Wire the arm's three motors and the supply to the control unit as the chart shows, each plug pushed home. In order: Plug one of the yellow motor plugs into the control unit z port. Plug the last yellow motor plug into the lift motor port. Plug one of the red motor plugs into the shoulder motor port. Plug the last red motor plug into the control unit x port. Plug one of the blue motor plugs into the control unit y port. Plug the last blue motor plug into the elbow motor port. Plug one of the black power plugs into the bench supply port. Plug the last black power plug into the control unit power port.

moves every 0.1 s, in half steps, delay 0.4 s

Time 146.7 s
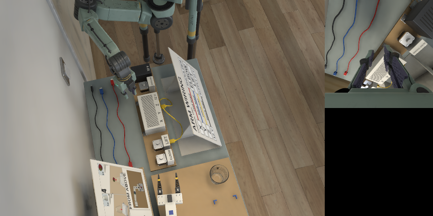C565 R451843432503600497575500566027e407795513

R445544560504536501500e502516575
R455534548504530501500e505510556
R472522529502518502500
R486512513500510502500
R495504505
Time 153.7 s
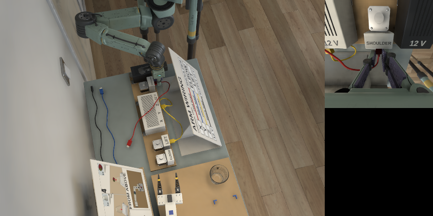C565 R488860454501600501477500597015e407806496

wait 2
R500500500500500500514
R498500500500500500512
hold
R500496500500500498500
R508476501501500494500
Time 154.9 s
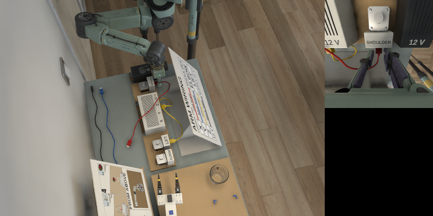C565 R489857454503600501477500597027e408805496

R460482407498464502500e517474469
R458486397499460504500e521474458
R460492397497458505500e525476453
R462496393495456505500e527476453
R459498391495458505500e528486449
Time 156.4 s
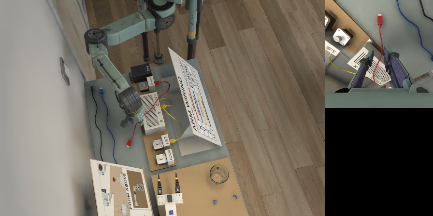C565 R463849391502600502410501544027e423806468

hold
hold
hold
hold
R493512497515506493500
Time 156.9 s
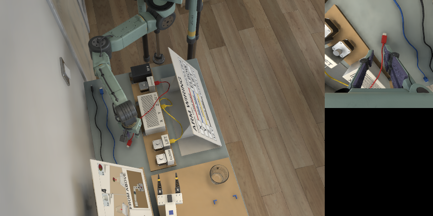C565 R460854383500600500405500532027e425809465

R485526494532512486500
R481536493542514483500e555506444
R481532493540514483500e562502445
R487518496529512489500
R494512499517508493500
R496508499508504497500
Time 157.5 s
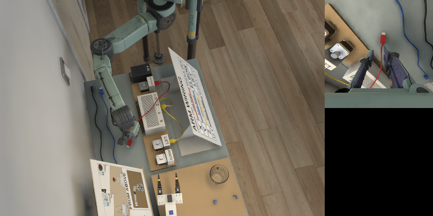C565 R458857382507599515407501537027e432811457

R496504499504502499500
hold
hold
hold
hold
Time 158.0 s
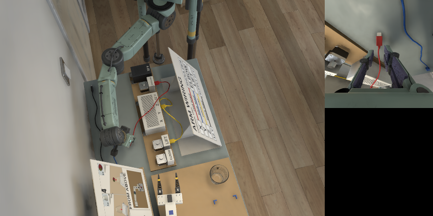C565 R455862381517593533411501545027e440813451

hold
R500510498504498497500
R497522496508498497500
R497528496510500496500
R497526496509500494500
R497522496509498494500e541506477
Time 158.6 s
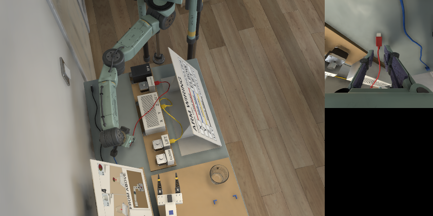C565 R455862381517593533411500545027e442814450

R499516496508498497500e537498482
R500506498e519496491
hold
hold
R500498498500500500473
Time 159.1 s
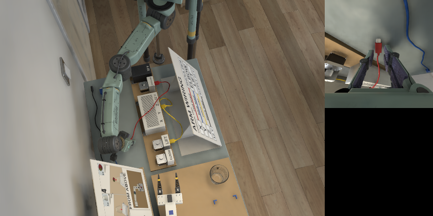C565 R455868380521589541410501544027e451817444

hold
hold
hold
hold
hold
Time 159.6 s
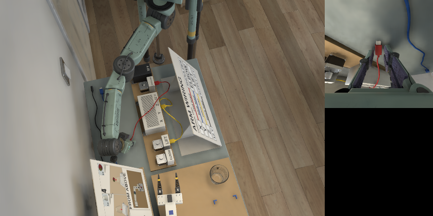C565 R454868380521588542410501544025e452817443

hold
hold
R509474505498506502500
R520446509494514503500
R537422514489528508500
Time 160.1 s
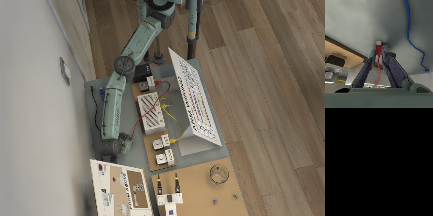C565 R454869380521588542410500544015e452817444

R553416524488540510500e425438563
R568420531486548511500e430436568
R577430536486550511500e444438566
R588456540488550512500e461446557
R597482545490550514500e475450547
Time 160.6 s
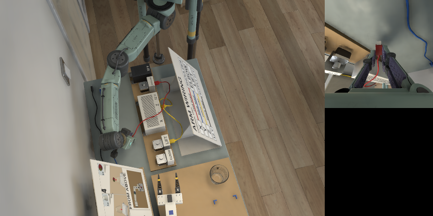C565 R460857382522591534417499556015e439807453

R601500548490550516500e485468531
R597506547492546515500e493496509
R588510540494540513500e501510494
R568512531496532511500e509502490
R544508521499522506500e509500490
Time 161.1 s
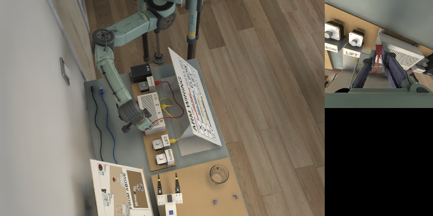C565 R482845393519597513450499586015e430793466

R522504510501512504500e505504493
R509502503e501506496
R502500502e500504498
hold
hold
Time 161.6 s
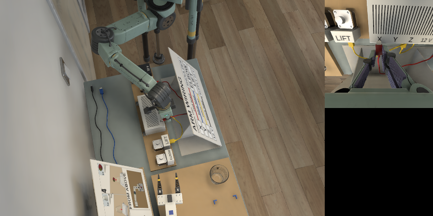C565 R500848401511599504477499597015e431794464

hold
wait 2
R512520502497500505500
R521540505494498511500
R519554503494500515500
R506552499496502515500e518498485
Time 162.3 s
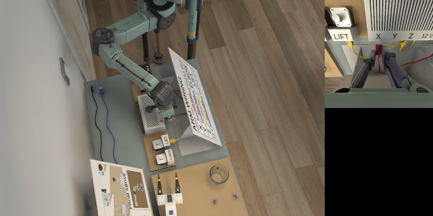C565 R501848402511599504478499598015e431794464

R498542498498502511500
R496526499
R490512500
R483504497
R479500495
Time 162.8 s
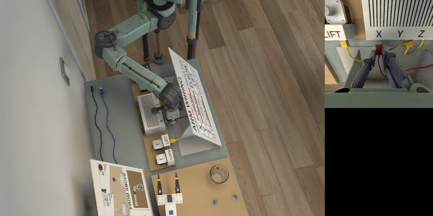C565 R503859402501600500478500598015e434795460

R475500494
R477500494
R485500494
R495500497
R502500500
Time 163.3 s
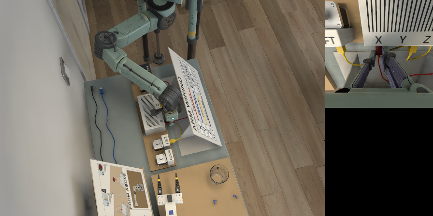C565 R501861402501600500478500598015e433797461

R502500500
hold
hold
R498500498500500500514
R498500498500500500512
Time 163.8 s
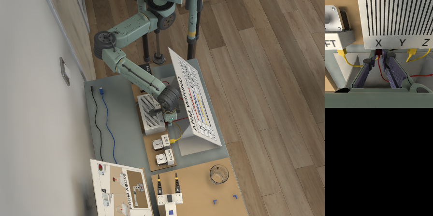C565 R501861401500600500479500598015e433797461

hold
R500494502
R507472503501500494500e499488506
R511448502502500488500e498482511
R496434499504500485500
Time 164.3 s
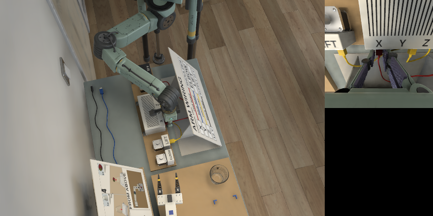C565 R500861401500600500479500598027e433797461

R471434499504502489500
R440448514501518494500
R415470535500536500500e444506562
R400482547501546504500
R397488552501550504500
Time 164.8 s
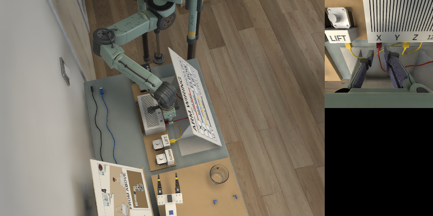C565 R499848401509600502479500598027e431794465

R399492553503550504500e451488593
R397494554503550504500e459484596
R397498552503550504500e467486593
R396500554503552504500e471490594
R399502553503550504500e479492591
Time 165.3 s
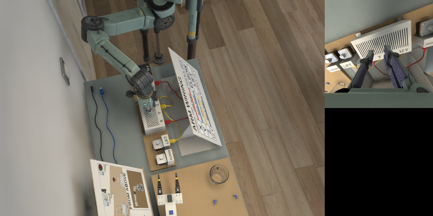C565 R474843413507600498519500598027e416793486

R396506554503552504500e485492590
R401518551505550503500e487498581
R403534551505552503500e490504575
R409548548505550503500e493510566
R412554545505548503500e494514560
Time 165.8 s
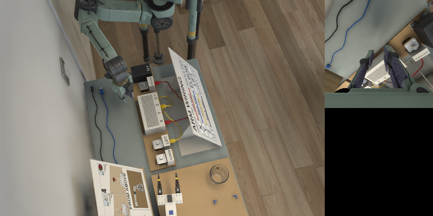C565 R447843426503600497561500579027e408791511

R423550539503542504500e496512549
R439542533502536502500e498508539
R459526523502524502500e500506522
R478514512500512502500
R492504503500504502500
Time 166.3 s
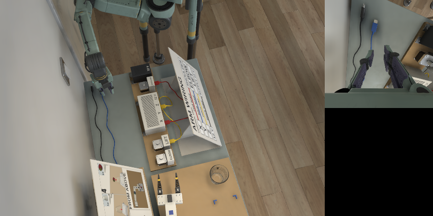C565 R423855439500600499589500545027e406794528

hold
hold
hold
R500500500
hold
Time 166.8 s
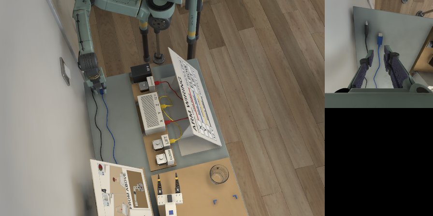C565 R417858442500600500594500535027e406795531

hold
R497524509500508498500
R497546517500514498500
R497550517500514498500
R498542511498508500500e498512511
R499532504
R500524502
R500514502
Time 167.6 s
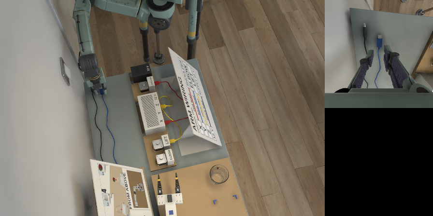C565 R417865444500600500596499529027e405798534

hold
R500500500
R500500498500502500473
hold
R500500500
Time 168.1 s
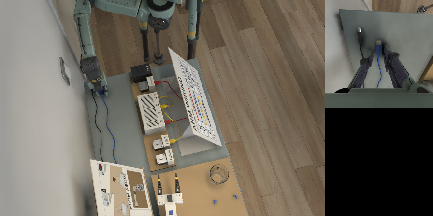C565 R417871445500600500596500527027e405800534

hold
hold
hold
hold
hold
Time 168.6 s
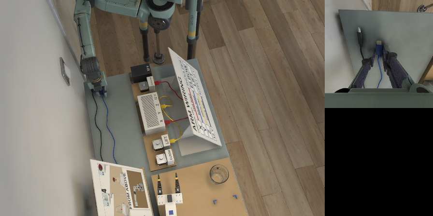C565 R417871445500600500597500526016e405800534

R496474511
R496448523502498500500
R502434536502492500500e516466536
R516436536500484500500
R548450506500470500500
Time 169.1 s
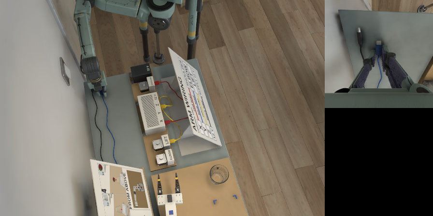C565 R417871445500600500597500526015e405799535

R578464471500458498500e495492460
R595472450499450496500e493490434
R595472450497450496500e496490430
R597470451495450497500e498494427
R597472449495450497500e501496419
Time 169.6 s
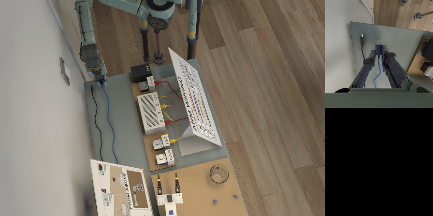C565 R423855450500600499591500541015e407793537

R597476449497448496500e504498414
R599480449497448496500e509500407
R599490449497450496500e512506405
R599498449497450496500e518510402
R597504451499448496500e524512403
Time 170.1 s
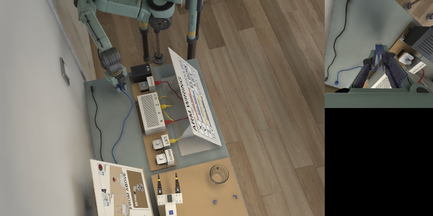C565 R449848437503600498563500578015e407791517

R597504451499448496500e532514401
R601504449499448494500e540514400
R595506450497450494500e543514408
R584504457497456496500
R567504466498464498500
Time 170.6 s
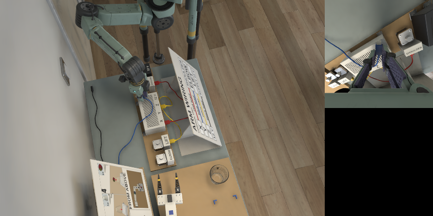C565 R475846424507600500520499598015e414793490

R545502476498476498500
R520502488500490498500
R506500497500496498500
hold
hold
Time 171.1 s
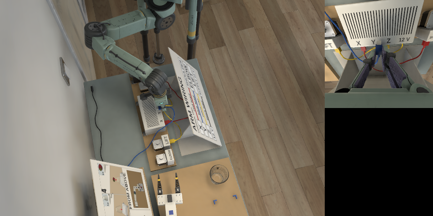C565 R497848412509600503480499598015e425797470

hold
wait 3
R511516504499500504500
R519534505497500507500e512496488
R515542504496500513500e514492487
R504538501496502515500e514492487
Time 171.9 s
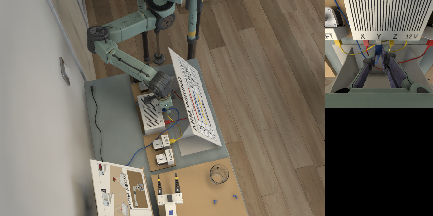C565 R498848412510599503477500597015e425797469

R498532500e511498490
R498526498499500504500
R500524500
R500522500
R500512500
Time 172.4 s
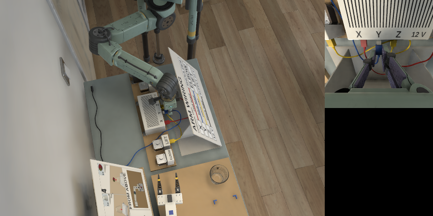C565 R501856413501600500478500597015e428796466

hold
hold
hold
hold
R491502497
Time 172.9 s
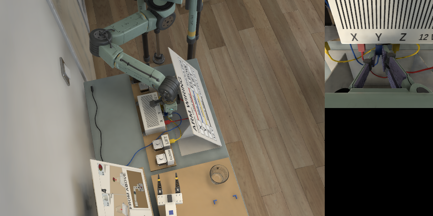C565 R501861412500600500478500597015e428798466

R483502497
R479500495
R477500496500500500500
R479500495
R487502496500500502500
R496502499
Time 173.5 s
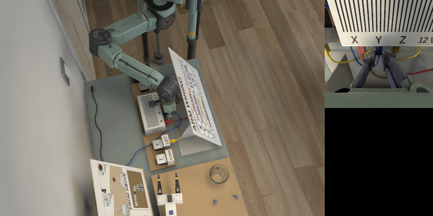C565 R499861412501600500477500597015e427799467

R502502500
R502502502
hold
hold
R498500500500500500515
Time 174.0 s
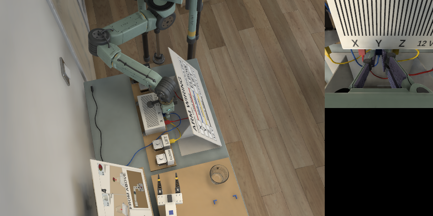C565 R498861412501600500477500597015e426799467

R498500500500500500512
hold
R498496500502500498500
R506476501503500493500e499492504
R511450502502500489500e497486509
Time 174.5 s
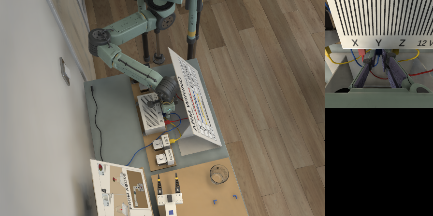C565 R498861412500600500477500597019e426799467

R498434498502500488500e492486515
R476432490502498488500e487492520
R456448465503490493500e493498509
R441468439500482500500e507502491
R436482420499478504500e516506477
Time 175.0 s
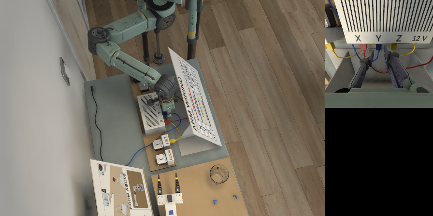C565 R499852412507600501477500597027e425797469

R433488414499476506500e523508470
R432494410497474509500e531506464
R432498410495474509500e533506464
R432500410495474507500e536506461
R432504408495474507500e542508459
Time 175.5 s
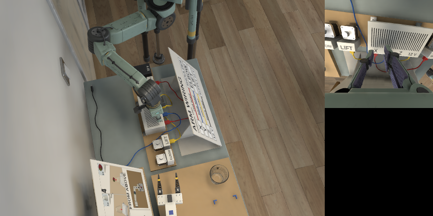C565 R484843396508600503463500593027e427798466

R432516410495472507500e545514456
R437532413495472507500e549520455
R440550419493474507500
R445560424493474507500
R453556437493478507500
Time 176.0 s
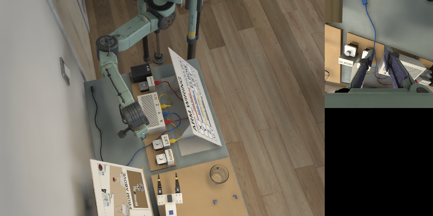C565 R467844372502600502441500581027e438800455

R461548448495482507500
R476530466495488505500
R488516480496492503500
R495506493
hold
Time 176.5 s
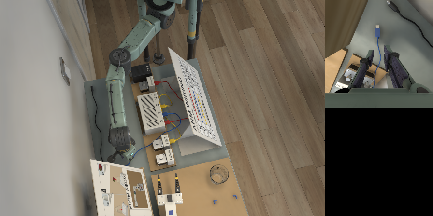C565 R453857355499600499426500567027e451808445

hold
hold
hold
R494522491498504500500
R489544486498506502500
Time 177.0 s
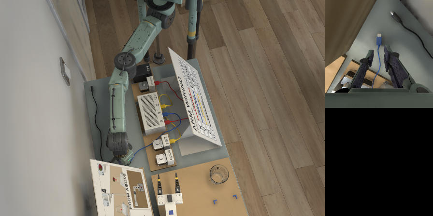C565 R452859352498600497424500564027e454810443

R490552488498506502500
R493542493
R495530497
R500524498
R500514498
hold
